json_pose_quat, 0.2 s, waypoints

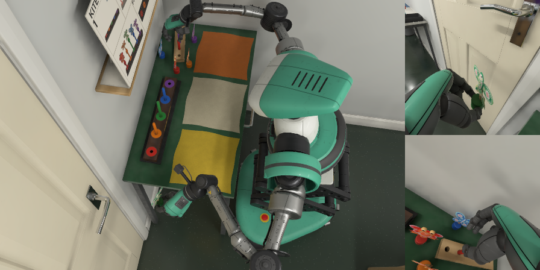R 593 -436 901, -1 -1 -100, 100 -8 -1, 29, tips 15 25 125, 23 69 126, 6 69 126, -10 40 66, -21 39 59. L 516 304 883, 58 -22 -78, -37 -93 -1, 10, tips 15 -29 124, 16 -65 125, 6 -45 62, -10 -43 56, -22 -42 51. Base. Camera 278 706 2293, 8 -44 -89, -99 -14 -2
{"right": {"position": [0.593, -0.436, 0.901], "rotation": [0.000, 0.735, 0.678, -0.005], "gripper": 0.029, "thumb": [0.015, 0.025, 0.125], "index": [0.023, 0.069, 0.126], "middle": [0.006, 0.069, 0.126], "ring": [-0.010, 0.040, 0.066], "little": [-0.021, 0.039, 0.059]}, "left": {"position": [0.516, 0.304, 0.883], "rotation": [0.058, 0.928, -0.178, 0.323], "gripper": 0.010, "thumb": [0.015, -0.029, 0.124], "index": [0.016, -0.065, 0.125], "middle": [0.006, -0.045, 0.062], "ring": [-0.010, -0.043, 0.056], "little": [-0.022, -0.042, 0.051]}, "base": [0.000, 0.000, 0.000]}

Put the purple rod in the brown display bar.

{"right": {"position": [0.592, -0.471, 0.897], "rotation": [-0.002, 0.744, 0.668, -0.001]}, "left": {"gripper": 0.000, "thumb": [0.016, -0.042, 0.121], "index": [0.017, -0.052, 0.122], "ring": [-0.010, -0.043, 0.055], "little": [-0.022, -0.042, 0.050]}}
